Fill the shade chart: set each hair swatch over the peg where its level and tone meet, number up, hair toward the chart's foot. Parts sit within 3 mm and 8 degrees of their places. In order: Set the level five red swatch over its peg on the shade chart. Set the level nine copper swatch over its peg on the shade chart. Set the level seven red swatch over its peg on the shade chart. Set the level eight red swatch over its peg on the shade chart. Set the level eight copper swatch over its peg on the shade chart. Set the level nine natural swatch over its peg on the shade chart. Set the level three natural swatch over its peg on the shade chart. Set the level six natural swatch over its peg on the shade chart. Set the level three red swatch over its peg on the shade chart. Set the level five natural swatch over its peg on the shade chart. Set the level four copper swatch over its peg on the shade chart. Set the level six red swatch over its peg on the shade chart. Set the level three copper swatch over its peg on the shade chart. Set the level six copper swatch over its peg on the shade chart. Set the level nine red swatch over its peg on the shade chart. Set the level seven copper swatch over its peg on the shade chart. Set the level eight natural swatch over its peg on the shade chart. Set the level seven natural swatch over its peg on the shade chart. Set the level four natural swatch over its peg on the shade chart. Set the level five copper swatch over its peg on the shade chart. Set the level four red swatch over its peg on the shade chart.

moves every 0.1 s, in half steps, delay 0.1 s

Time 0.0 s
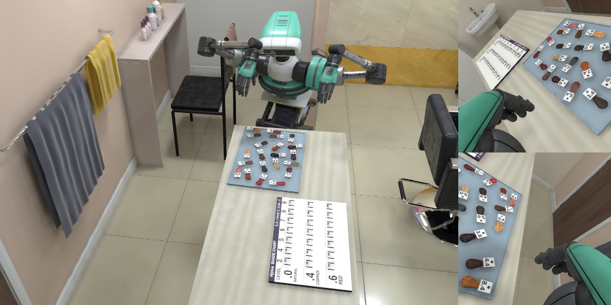C538 R521788749500600500456500410096t515488623i521606624m504606625r487607622l472604602e466764822 L610786728500600499543501590096t515512623i521394624m504394625r487393622l472396602e687785776

hold
Lm500502500
Li498500500m500519499r500511501l500502501
Li496500500m500544485r500542494l502524507
Li495500500m502556462r502564467l506554496
Lm502542456r503552448l507562468
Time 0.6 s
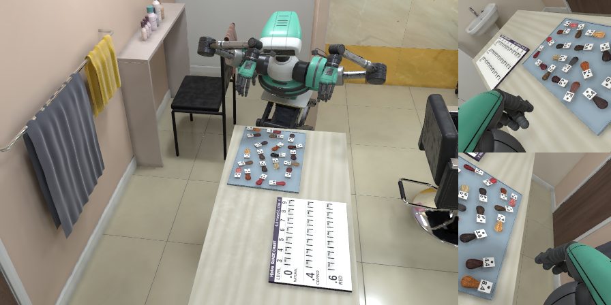C538 R521788749500600500456500410096t515488623i521606624m504606625r487607622l472604602e466764822 L610786728500600499543501590087t515512623i518395624m504426618r487421620l473410608e687785776

Li498500500m502519468r502524453l504539454
Ll502512462
Lm500501494r500500493
Lm500500495r500500498
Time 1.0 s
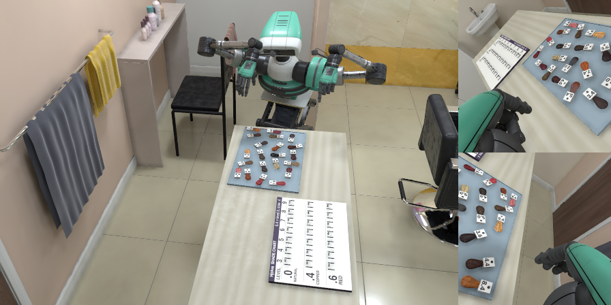C538 R521788749500600500456500410096t515488623i521606624m504606625r487607622l472604602e466764822 L610786728500600499543501590072t515512623i516395624m506457579r490460568l478461563e687785776

R501490502e499504493 L501492502r500500498l500500498
R502472506498500501500e500502484 L501474504498500501500e504476507
R502456506e501492486 L502456506e506454513
R501450504e505482491 L502450506e505436519
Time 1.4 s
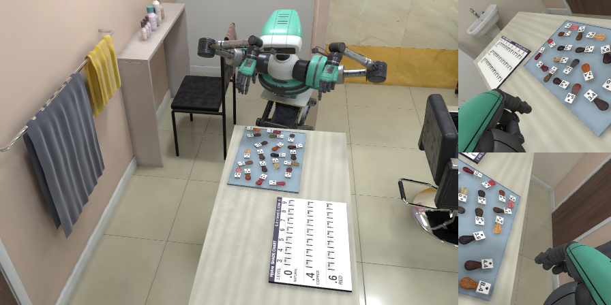C538 R521784750500600499456499410096t515488623i521606624m504606625r487607622l472604602e466764820 L610782728499600499543502590072t515512623i516395624m506456574r490460566l478461560e687783777

R501456502e506480492 L500456503e505434519
R499470496e505480496 L497466497e504444515
R498486494502500499500e502492496 L496484493502500499500e502464506
R498500494e499508493 Le500486500
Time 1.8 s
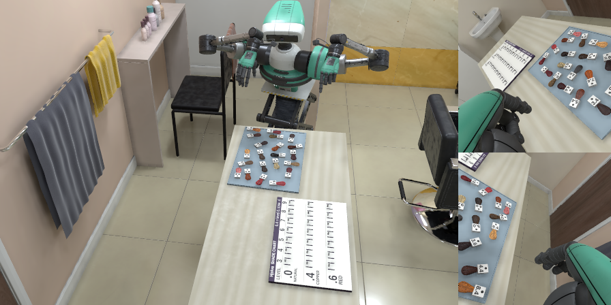C538 R521775750500600499456499410096t515488623i521606624m504606625r487607622l472604602e467760819 L610773729499600499543501590072t515512623i516394624m506456574r490460566l478461560e689769781

R499504496 L499502496
hold
hold
hold
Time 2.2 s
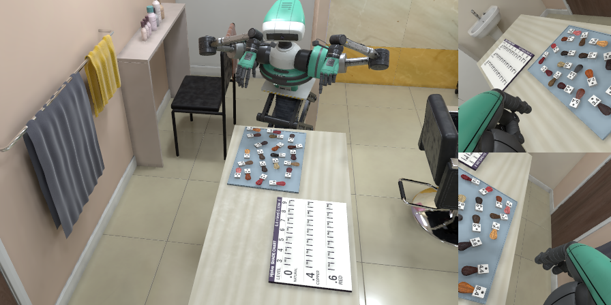C538 R521776749500600500456500410096t515488623i521606624m504606625r487607622l472604602e467761817 L610774728500600500543500590072t515512623i516394624m506456574r490460566l478461560e689767781

R481490505500494500500e490494519 L500498503
R461484509500488500500e476490543
R442476515500484500500e467500554
R429470518500480500500
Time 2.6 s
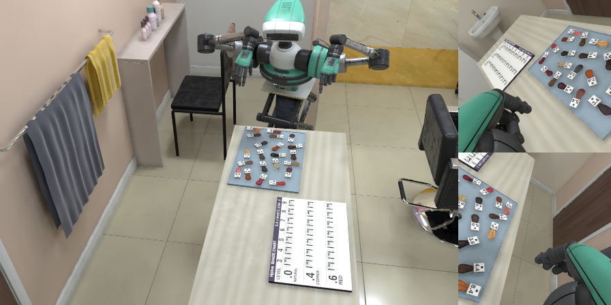C538 R516774751500600500462500408096t515488623i521606624m504606625r487607622l472604602e465760822 L610774728500600499543501590072t515512623i516394624m506456574r490460566l478461560e689767781

R420464520497478500500
R417466520499478498500
R419466519500478500500
R423468517498478501500
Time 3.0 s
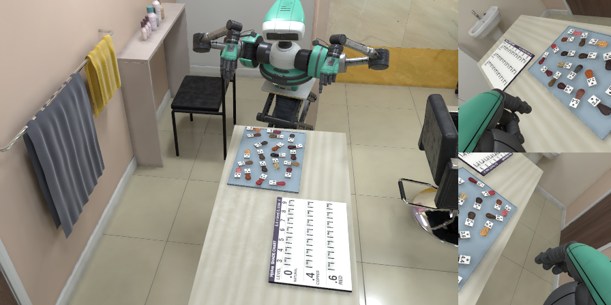C538 R498766755501600499477499403096t515488623i521606624m504606625r487607622l472604602e458763834 L610774728500600499543501590072t515512623i516394624m506456574r490460566l478461560e689767781

R432472515498480501500
R443476514500484500500
R457482510500488500500
R472488508500492500500
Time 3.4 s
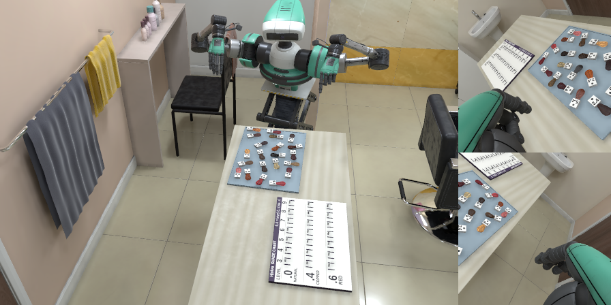C538 R484761759501600498492498400096t515488623i521606624m504606625r487607622l472604602e455766841 L610774728500600499543501590072t515512623i516394624m506456574r490460566l478461560e689767781

R484492503500496500500
R493494501
hold
hold
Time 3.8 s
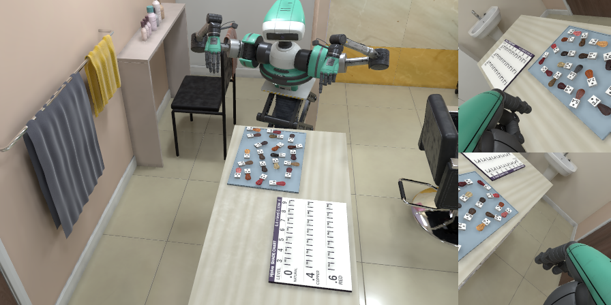C538 R481759759501600498494498400096t515488623i521606624m504606625r487607622l472604602e454767842 L610774728500600499543501590072t515512623i516394624m506456574r490460566l478461560e689767781

hold
B500499501
B502495503
B504490507
B506485511
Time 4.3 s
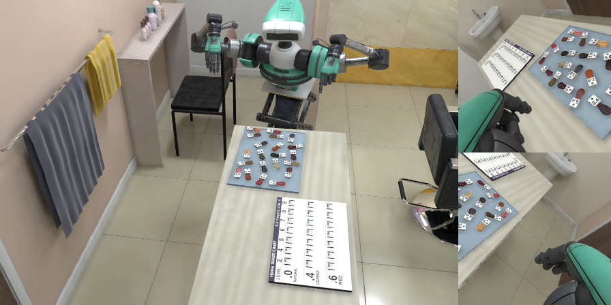C538 R481759759500600498495498400096t515488623i521606624m504606625r487607622l472604602e453767842 L610774728500600499542501591072t515512623i516394624m506456574r490460566l478461560e688767782

B508480515
B510474519
R497500503 B512469522
B514465525
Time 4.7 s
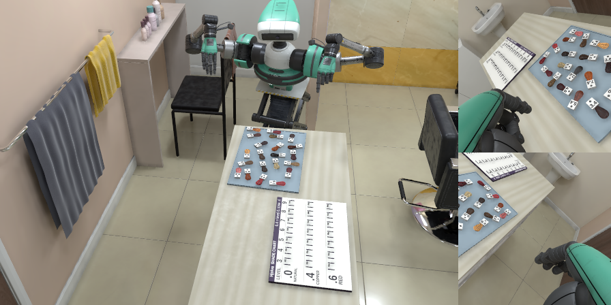C538 R476759755501600498499498400096t515488623i521606624m504606625r487607622l472604602e445767837 L606774730500600499538501592072t515512623i516394624m506456574r490460566l478461560e682767787

B516461529
B518456532
B519452534
B521449537
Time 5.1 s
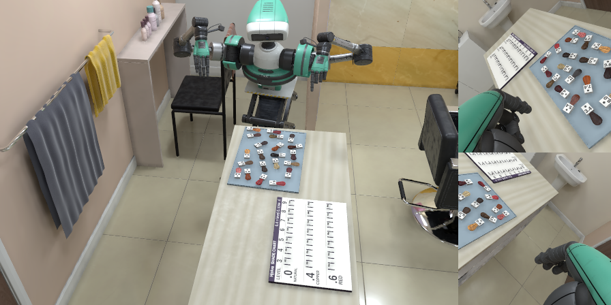C538 R466759748501600498508498400096t515488623i521606624m504606625r487607622l472604602e428767826 L598774734500600499530501595072t515512623i516394624m506456574r490460566l478461560e668767797

R497500500 B523446540
B524442542
B525440544
B526438546
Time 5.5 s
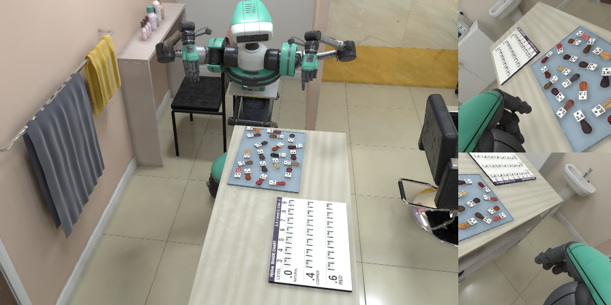C538 R454759735501600499519498402096t515488623i521606624m504606625r487607622l472604602e407767809 L586774737500600499519501598072t515512623i516394624m506456574r490460566l478461560e649767808

B527436547
B528434548
B529433549
B529432550
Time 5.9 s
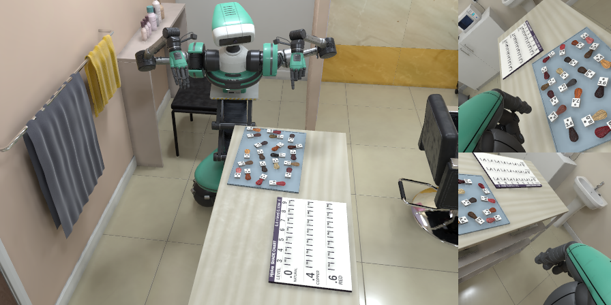C538 R441759719501600499533498406096t515488623i521606624m504606625r487607622l472604602e384767785 L572774740500600499505501600072t515512623i516394624m506456574r490460566l478461560e624767819

B529432550
B529432550
B528432549
B528433548
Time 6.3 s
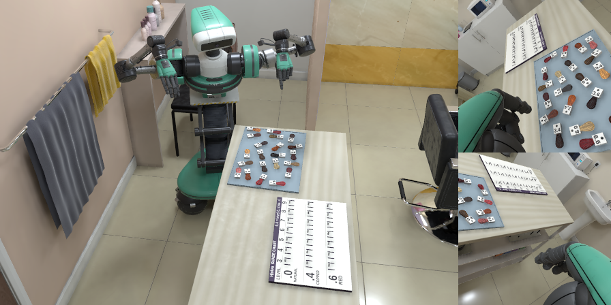C538 R430759699501600499547498412096t515488623i521606624m504606625r487607622l472604602e364767756 L556773740500600499489501599072t515512623i516394624m506456574r490460566l478461560e596767826

B528435548
B527437547
B526439545
B525441543
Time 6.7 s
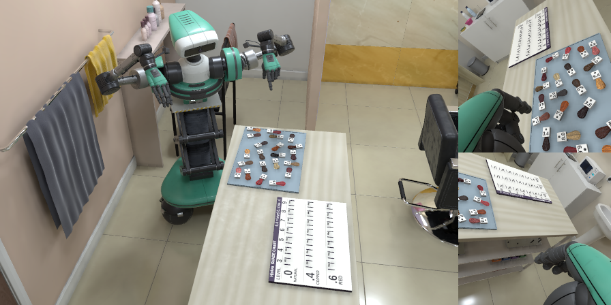C538 R422759679502600499560498420096t515488623i521606624m504606625r487607622l472604602e349767726 L542774738500600499475501597072t515512623i516394624m506456574r490460566l478461560e568767829

B523444541
B522447539
B520450536
B518454533
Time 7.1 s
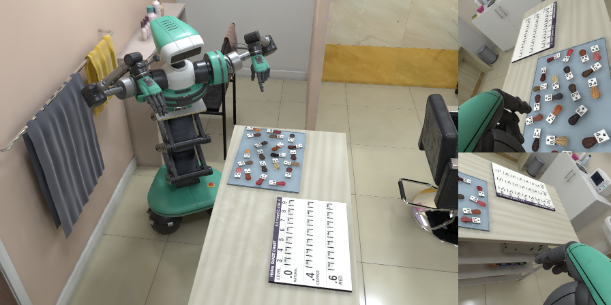C538 R418759661502600499569498428096t515488623i521606624m504606625r487607622l472604602e340767698 L529773734501600499463501593072t515512623i516394624m506456574r490460566l478461560e544767828

B517458530
B516463527
B513467524
B511472521
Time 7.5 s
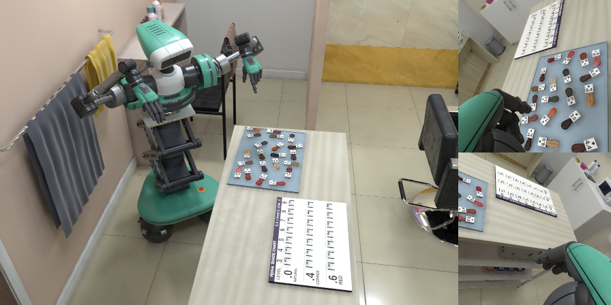C538 R417759647502600500576498435096t515488623i521606624m504606625r487607622l472604602e335767677 L520773730501600499454501589072t515512623i516394624m506456574r490460566l478461560e527767825

B509477517
B507482513
B505487509
B503492505
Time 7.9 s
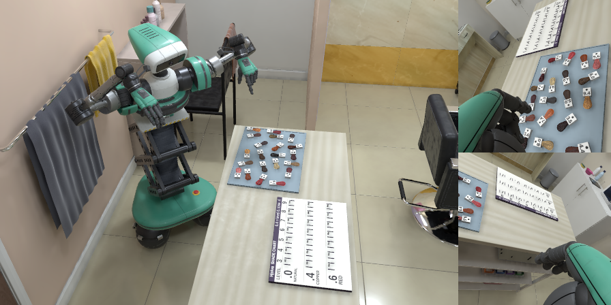C538 R417760639502600500579498439096t515488623i521606624m504606625r487607622l472604602e334767665 L516774728501600500450501586072t515512623i516394624m506456574r490460566l478461560e517767823

hold
B502497502
B504495504
B507491505
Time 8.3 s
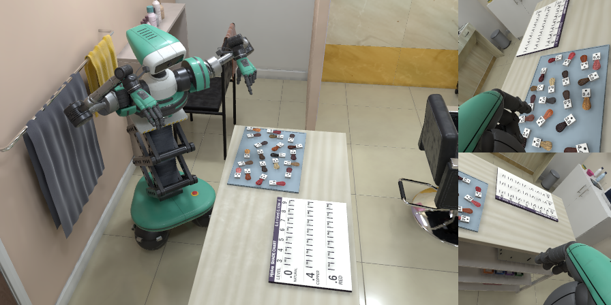C538 R417759638502600500580498440096t515488623i521606624m504606625r487607622l472604602e333767662 L515774728501600499449501586072t515512623i516394624m506456574r490460566l478461560e515767822

B510487507
B514483510
B516480512
B519477513
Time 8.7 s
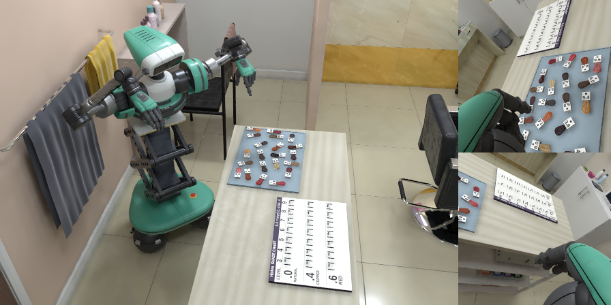C538 R417759632502600500581498441096t515488623i521606624m504606625r487607622l472604602e333767654 L513774724500600499447501585072t515512623i516394624m506456574r490460566l478461560e511767818

B521474515
B524470518
B526467520
B529464521
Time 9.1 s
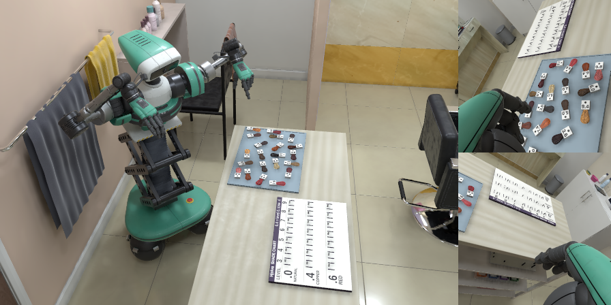C538 R419759619502600500584498445096t515488623i521606624m504606625r487607622l472604602e334767637 L511774716500600499443501582072t515512623i516394624m506456574r490460566l478461560e504767810

B531461522
B533459524
B535457525
B537455527
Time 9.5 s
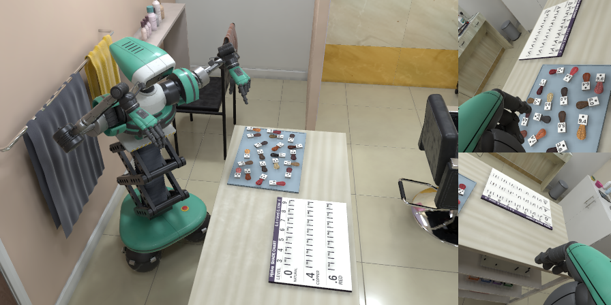C538 R422759601502600500587498451096t515488623i521606624m504606625r487607622l472604602e336767613 L507774703501600499438501578072t515512623i516394624m506456574r490460566l478461560e494767797

B539452528
B541451529
B542449530
B542448530
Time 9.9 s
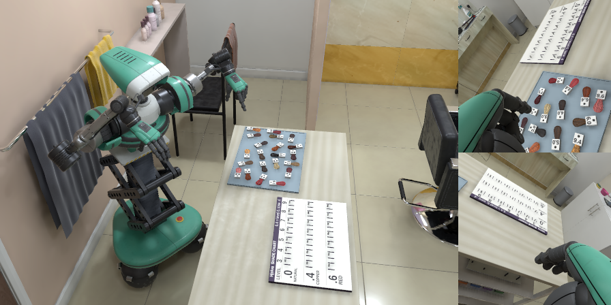C538 R428759578502600500591498459096t515488623i521606624m504606625r487607622l472604602e341767583 L504774687501600499431501573072t515512623i516394624m506456574r490460566l478461560e483767780

B543447531
B545446532
B545445532
B545445532
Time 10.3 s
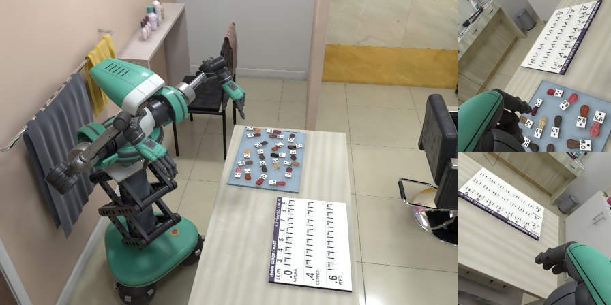C538 R436759554502600500595498467096t515488623i521606624m504606625r487607622l472604602e349767550 L501773670501600499425501566072t515512623i516394624m506456574r490460566l478461560e472767759

B545445533
B546445533
B545446532
B544446532
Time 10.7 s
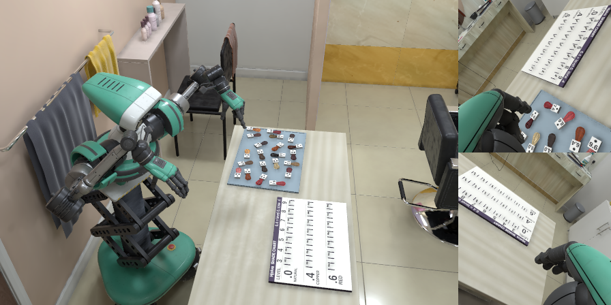C538 R447759529502600500597498477096t515488623i521606624m504606625r487607622l472604602e361767517 L501773651501600500418501558072t515512623i516394624m506456574r490460566l478461560e463767737

B544447531
B543448531
B542449530
B541450529
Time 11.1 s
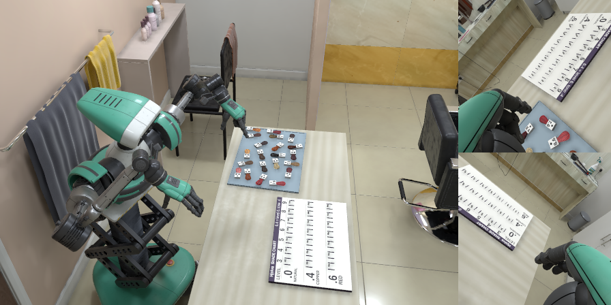C538 R461759506502600501599498486096t515488623i521606624m504606625r487607622l472604602e376767486 L502773632501600500413501550072t515512623i516394624m506456574r490460566l478461560e456767715

B539452528
B537454527
B536456526
B534458525
